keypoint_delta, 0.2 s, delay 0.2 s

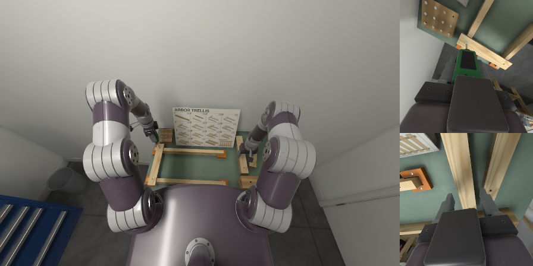R 286 825 386, 0 100 0, 100 0 -2, 62. L -277 695 450, -2 100 0, 27 0 -96, 46. Base. Camera 905, 0 83 56, 100 0 0

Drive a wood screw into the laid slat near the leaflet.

R499500501501501500501500500 L499515500497499506504500488 B500500500
